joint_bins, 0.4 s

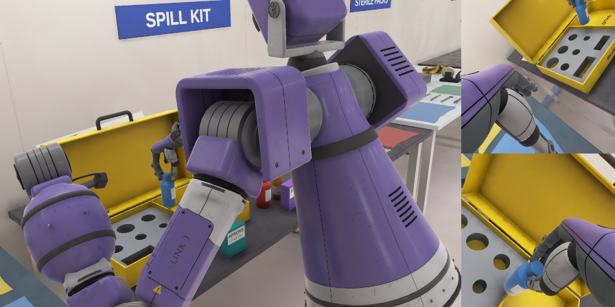R joints 66 22 -49 101 25 -85 41, 553 -47 168, 2 0 -100, 98 17 2, 21, tips 14 27 124, 23 62 126, 7 65 127, -10 43 56. L joints 13 40 32 130 66 -97 -12, 356 340 212, 0 0 -100, -91 42 0, 96, tips 15 12 123, 21 -106 124, 4 -106 125, -13 -107 122. Torso joints 482. Base. Camera -368 647 649, 65 -68 -35, -73 -68 -4

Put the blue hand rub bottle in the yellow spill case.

141 104 120 87 124 145 119 17 128 128 128 128 128 128 128 128 128 128 128 128 128 128 128 128 128 128 128 255 128 128 128 128 128 128 128 128 128 128 128 128 128 128 128 128
